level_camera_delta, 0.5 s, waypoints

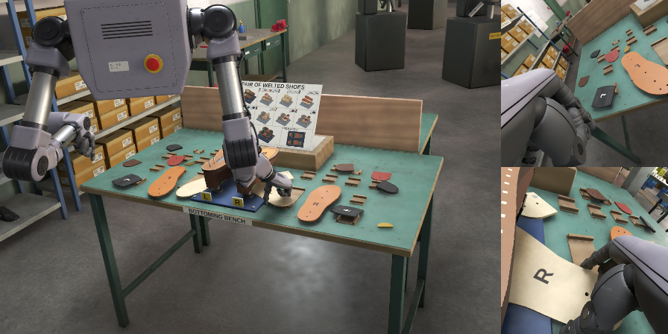R 44 830 1595, -9 98 15, 88 1 47, 57, tips 15 -3 124, 25 95 127, 5 44 74, -11 40 66, -27 38 60. L -623 617 1592, -1 99 16, -13 16 -98, 0, tips 21 -44 80, 20 -45 124, 5 -43 75, -11 -40 66, -27 -38 60. Base. Camera 837, -3 40 92, 100 7 0

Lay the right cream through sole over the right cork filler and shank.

R500499500500500500481t500511501i500496501m500500497r500500497l500500497 L500500500t500500500i500498500m500500500r500500500l500500500 B500500500
